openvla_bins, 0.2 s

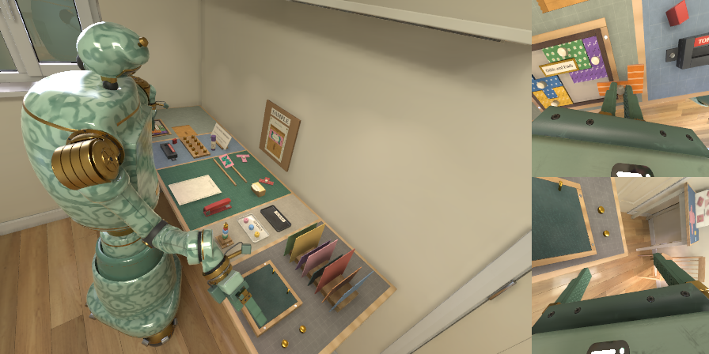R -43 338 605, 53 83 16, 53 -18 -83, 110. L -662 -288 1414, -15 80 58, 19 60 -78, 13. Base. Camera 777, 15 -79 -59

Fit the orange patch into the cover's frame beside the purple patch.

128 128 128 128 128 128 255 97 121 143 131 116 118 1 128 128 128
